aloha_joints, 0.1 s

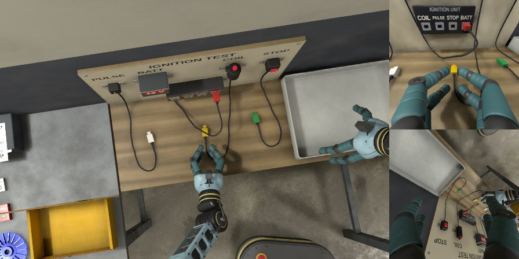R joints 95 3 -91 60 94 -71 -87, 579 84 323, 20 28 -94, -81 58 0, 112, tips 19 -66 131, 19 66 131, -19 66 131, -19 -66 131. L joints 41 62 -97 84 -48 -42 -130, 537 404 48, 91 12 -41, 13 -99 0, 15, tips 19 15 131, 19 -16 131, -19 -15 131, -19 15 131. Torso joints 861. Base. Camera 433 425 1317, 13 2 -99, 7 -100 -1
[0.718, 1.079, -1.686, 1.464, -0.835, -0.737, -2.277, 0.13, 0.019, 0.015, 0.131, 0.019, -0.016, 0.131, -0.019, -0.015, 0.131, -0.019, 0.015, 0.131, 1.652, 0.046, -1.589, 1.046, 1.632, -1.247, -1.520, 1.00, 0.019, -0.066, 0.131, 0.019, 0.066, 0.131, -0.019, 0.066, 0.131, -0.019, -0.066, 0.131, 0.861, 0.000, 0.000, 0.000]

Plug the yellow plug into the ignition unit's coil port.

[0.720, 1.071, -1.685, 1.452, -0.834, -0.733, -2.277, 0.14, 0.019, 0.015, 0.131, 0.019, -0.016, 0.131, -0.019, -0.015, 0.131, -0.019, 0.015, 0.131, 1.652, 0.047, -1.589, 1.046, 1.632, -1.247, -1.519, 1.00, 0.019, -0.066, 0.131, 0.019, 0.066, 0.131, -0.019, 0.066, 0.131, -0.019, -0.066, 0.131, 0.860, 0.000, 0.000, 0.000]
